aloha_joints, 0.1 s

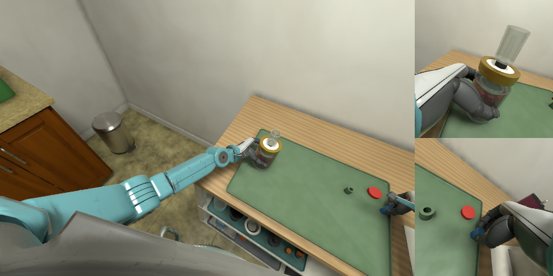R joints 2 35 12 87 15 -61 33, 422 -543 40, -1 0 -100, 77 -64 0, 15, tips 16 32 124, 23 63 125, 7 62 125. L joints 30 -1 -44 57 60 -16 25, 516 -112 62, 1 -87 -50, -100 -1 0, 73, tips 15 -3 124, 21 -90 126, 4 -92 125. Torso joints 413. Base. Camera 109 19 642, 59 15 -79, 25 -97 0
[0.516, -0.011, -0.766, 0.998, 1.054, -0.275, 0.434, 0.76, 0.015, -0.003, 0.124, 0.021, -0.090, 0.126, 0.004, -0.092, 0.125, 0.034, 0.603, 0.204, 1.513, 0.260, -1.058, 0.571, 0.16, 0.016, 0.032, 0.124, 0.023, 0.063, 0.125, 0.007, 0.062, 0.125, 0.413, 0.000, 0.000, 0.000]

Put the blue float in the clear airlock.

[0.516, -0.010, -0.768, 0.999, 1.058, -0.274, 0.431, 0.60, 0.016, -0.027, 0.123, 0.020, -0.075, 0.126, 0.005, -0.085, 0.125, 0.031, 0.604, 0.207, 1.537, 0.259, -1.080, 0.576, 0.00, 0.016, 0.039, 0.122, 0.023, 0.061, 0.124, 0.006, 0.058, 0.123, 0.413, 0.000, 0.000, 0.000]
